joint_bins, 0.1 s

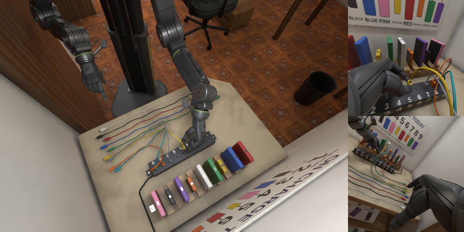R joints 7 10 -51 113 -9 -60 35, 408 81 142, 18 24 -96, 88 39 26, 60, tips 13 -11 103, 13 88 104, 5 36 63, -9 33 56, -18 33 50. L joints 13 14 31 73 46 -49 8, 565 421 96, 46 -54 -70, -76 -65 0, 4, tips 12 -29 105, 13 -52 106, 5 -38 54, -9 -36 48, -18 -35 43. Torso joints 937. Base. Camera 763 405 759, -42 -6 -90, -16 99 1

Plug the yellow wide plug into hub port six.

128 128 128 128 128 128 128 191 128 128 128 128 128 128 128 128 128 128 128 128 128 128 128 131 128 127 119 132 134 122 0 128 128 128 128 128 128 128 128 128 128 128 128 128 128 128 128 128 128 128
